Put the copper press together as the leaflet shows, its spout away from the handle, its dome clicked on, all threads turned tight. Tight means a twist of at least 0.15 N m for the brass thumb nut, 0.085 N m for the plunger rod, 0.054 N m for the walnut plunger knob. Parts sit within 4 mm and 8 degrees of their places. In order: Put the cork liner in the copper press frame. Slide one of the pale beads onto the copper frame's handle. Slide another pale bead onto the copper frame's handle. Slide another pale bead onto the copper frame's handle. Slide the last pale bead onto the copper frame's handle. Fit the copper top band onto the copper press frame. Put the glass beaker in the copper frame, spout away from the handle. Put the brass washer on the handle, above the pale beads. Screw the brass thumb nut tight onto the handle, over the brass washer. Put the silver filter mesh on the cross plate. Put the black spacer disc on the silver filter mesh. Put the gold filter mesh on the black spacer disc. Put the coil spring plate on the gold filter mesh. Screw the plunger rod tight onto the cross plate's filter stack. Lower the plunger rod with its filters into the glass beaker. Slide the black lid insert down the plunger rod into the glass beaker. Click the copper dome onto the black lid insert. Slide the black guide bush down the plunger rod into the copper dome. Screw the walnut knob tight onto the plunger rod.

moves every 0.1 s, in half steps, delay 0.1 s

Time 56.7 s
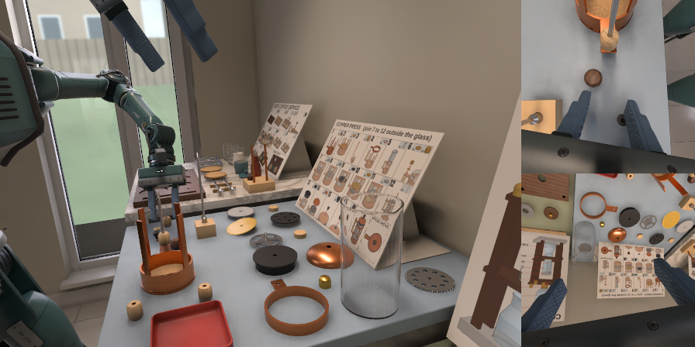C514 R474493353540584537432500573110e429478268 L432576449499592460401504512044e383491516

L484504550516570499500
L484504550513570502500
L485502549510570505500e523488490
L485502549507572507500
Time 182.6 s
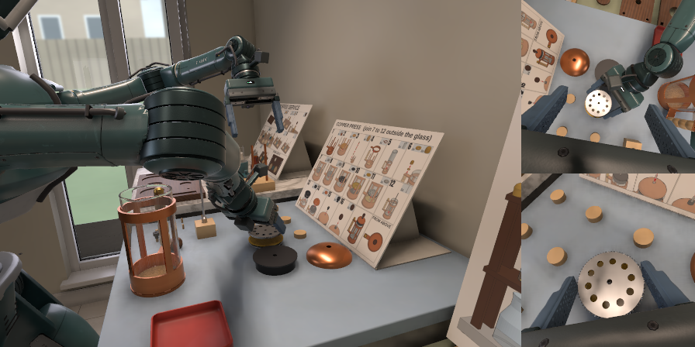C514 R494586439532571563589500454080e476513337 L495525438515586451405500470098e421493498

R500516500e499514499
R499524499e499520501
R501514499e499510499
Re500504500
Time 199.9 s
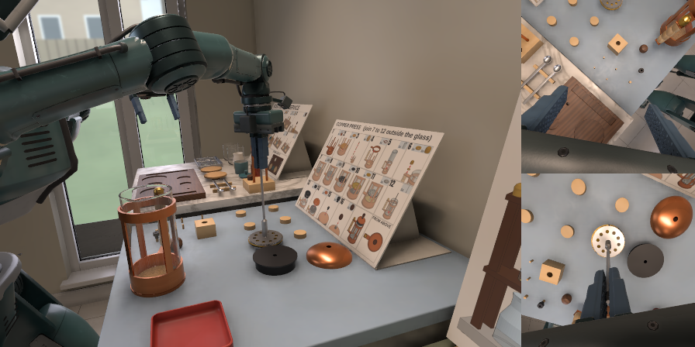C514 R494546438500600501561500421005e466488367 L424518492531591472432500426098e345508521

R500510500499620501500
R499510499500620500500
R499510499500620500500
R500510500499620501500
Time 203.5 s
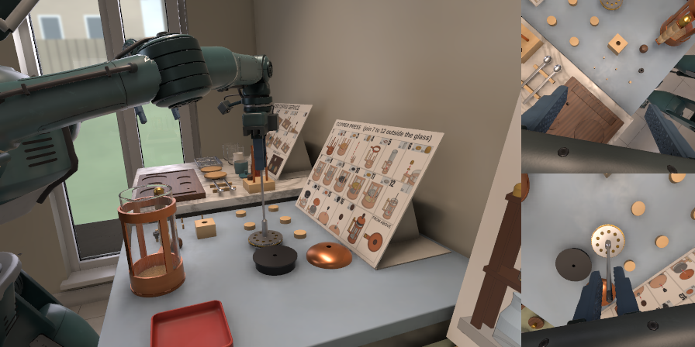C514 R494547438499600500497499600016e468494367 L424518492531591472432500426098e345508521

R500500500499382499500
R500500500499382499500
R500500500500388500484
R500500500500430500500
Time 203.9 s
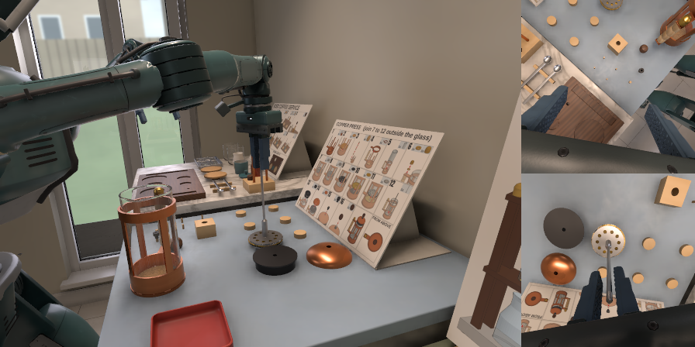C514 R494547438499600500421500561012e468496367 L424518492531591472432500426098e345508521

R500500500500476500500
hold
hold
hold
R500504500500550500500
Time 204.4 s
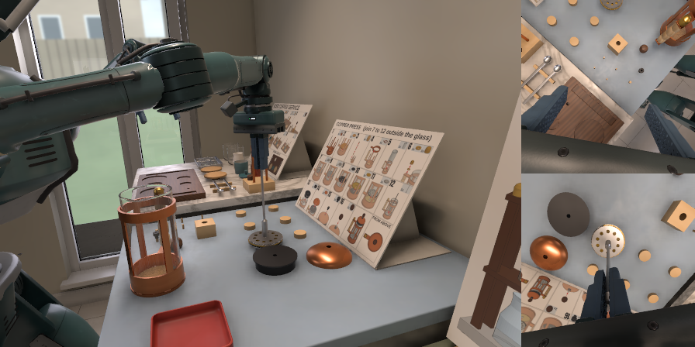C514 R494547438499600500417500556005e468496367 L424518492531591472432500426098e345508521

R500506500500600500500e499492499
R500508500500618500500
R501508501500620500500
R501508501501622501500
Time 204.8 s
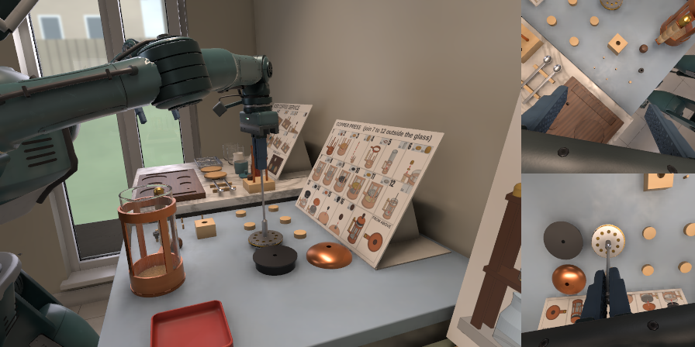C514 R494547438500600500490500600005e468494368 L424518492531591472432500426098e345508521

R503508500501620501500
R501508499501620501500
R501508499500620500500
R501508499500620500500
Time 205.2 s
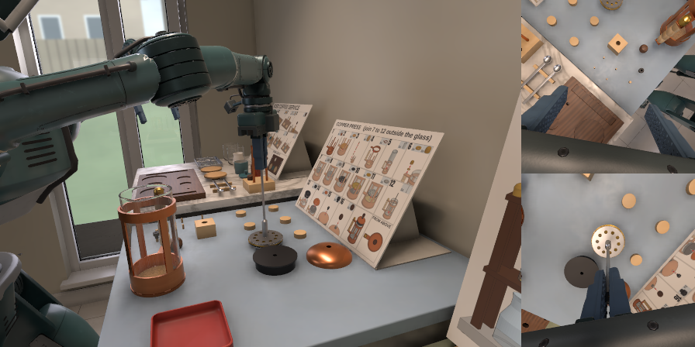C514 R494547438500600500563500577005e468493367 L424518492531591472432500426098e345508521

R501508499500620500500e497486500
R501508499500622500500
R500508500500622500500
R500508500500620500500
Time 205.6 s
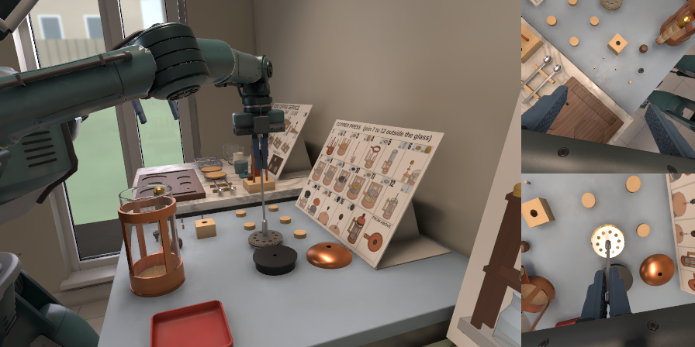C514 R494547438500600501600500498005e467490367 L424518492531591472432500426098e345508521

R500508500500618500500
R501508499500620500500
R500508500500620500500
R500508500500620500500
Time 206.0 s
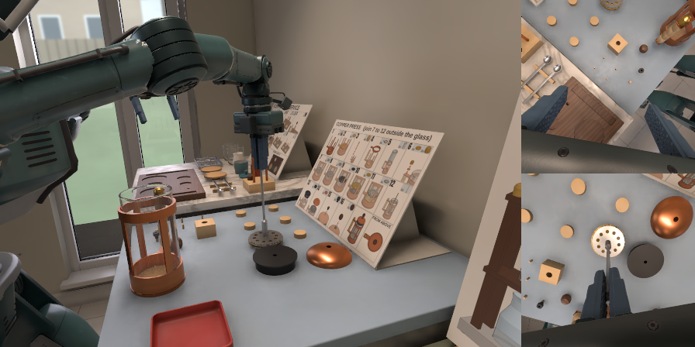C514 R494547438500600500552500415005e467488367 L424518492531591472432500426098e345508521

R500508500500620500500
R499508499500620500500
R499508499499620501500
R500508500499620501500e490486507
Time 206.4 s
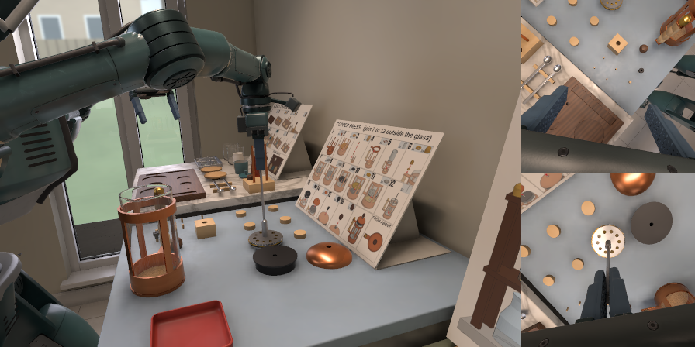C514 R494547438501600500477500403005e466486368 L424518492531591472432500426098e345508521

R500508500499620501500
R499508501499620501500
R497508500499620501500
R497508500500622500500
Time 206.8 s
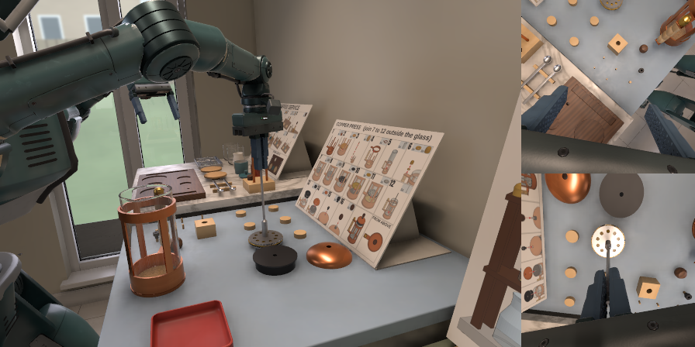C514 R494547438500600500405500468005e464483370 L424518492531591472432500426098e345508521

R499508501501612501511
R500508500500570503500
R500506500499526501500
hold
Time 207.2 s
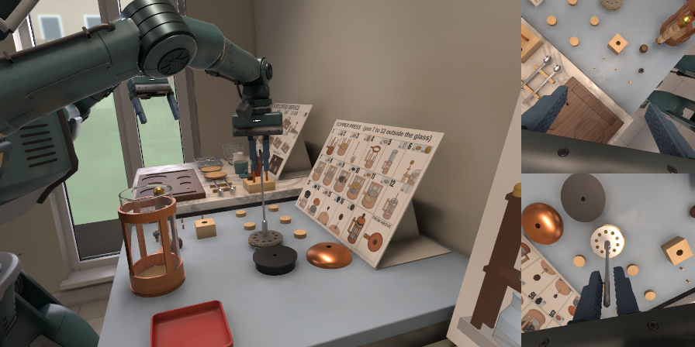C514 R494548438499600499400500510016e463482370 L424518493531591472432500426098e345508521

R500498500500492500500
R500496500500450500500
R500494500500406500500
R501496499501386499500
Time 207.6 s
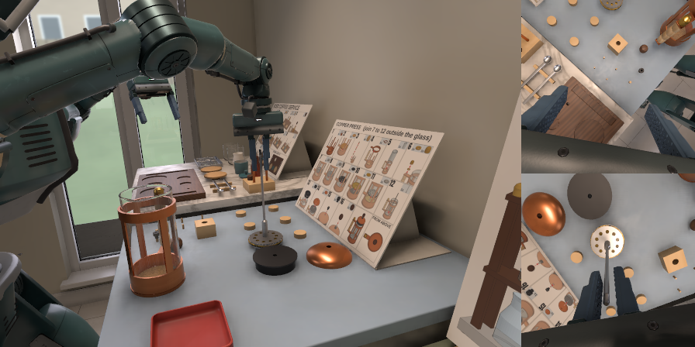C514 R494547438500600499403499474016e463483370 L424518492531591472432500426098e345508521

R501500499501382499500
R501500499499380499500
R500500500499380499500
R500500500500380500500
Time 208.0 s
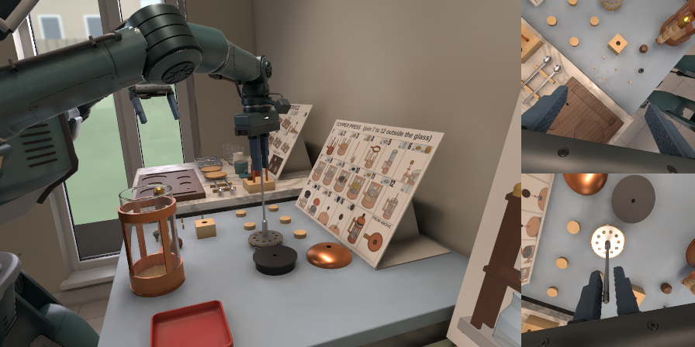C514 R494547438500600500471500404016e465486368 L424518493531591472432500426098e345508521

R500500500500380500500
R501500499500382500500
R501502499500382500500e503506497
R500500500499382499500
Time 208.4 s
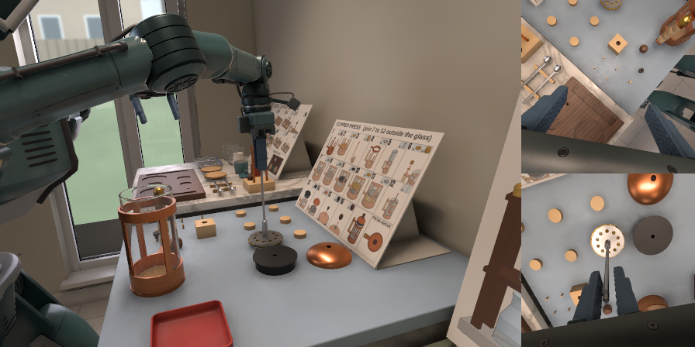C514 R494547438500600500556500417016e466488367 L424518492531591472432500426098e345508521

R500500500500380497500
R500500500500380500500
R503500500500380500500
R500500503500380500500
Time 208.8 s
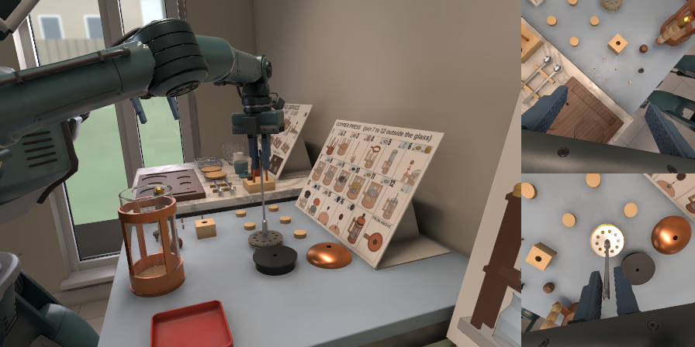C514 R494547438500600501600500493016e467490367 L424518492531591472432500426098e345508521

R500500500500382500500
R500502500500382500500
R501502501500382500500
R501500501499380499500
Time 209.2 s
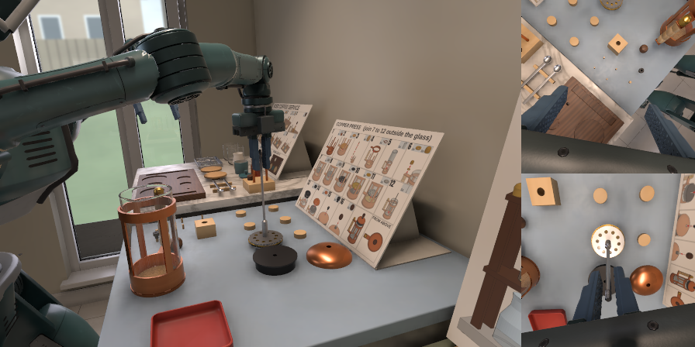C514 R494547438500600500569500573016e468493367 L424518492531591472432500426098e345508521

R499500501499380499500
R499500501500380500500
R499500501500382500500
R500500500500382500500
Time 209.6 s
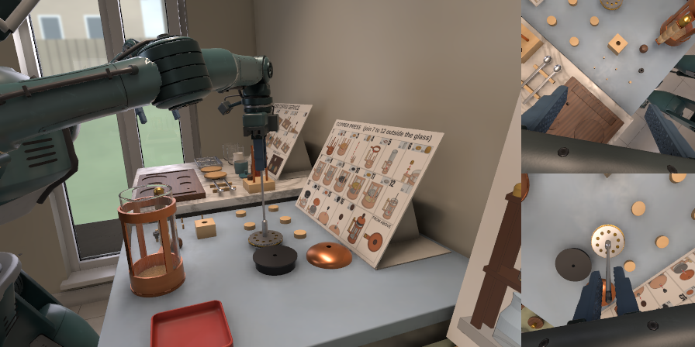C514 R494547438500600500497500600016e468495367 L424518492531591472432500426098e345508521

R499500499500380500500
R499500499500380500500
R500500500499390499484e499498501
R500500500499432499500
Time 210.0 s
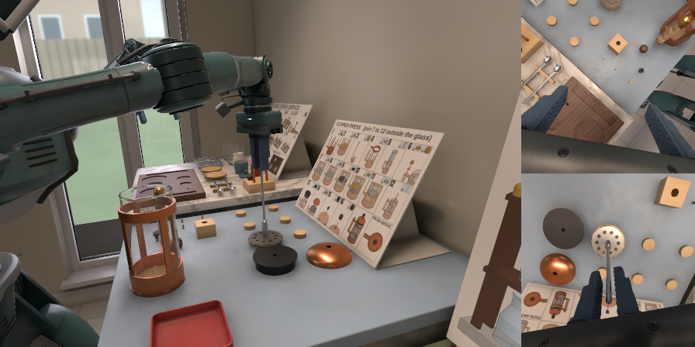C514 R494547438499600500421500562015e468496367 L424518492531591472432500426098e345508521

R500500500500474500500
hold
hold
hold
R500504500500550500500
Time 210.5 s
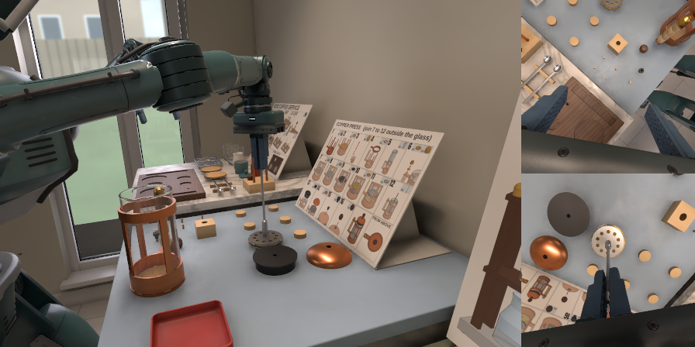C514 R494547438500600500415500552006e468495367 L424518492531591472432500426098e345508521

R500508500500600500500
R501508501500618500500
R501510501501620501500
R503510500501622501500
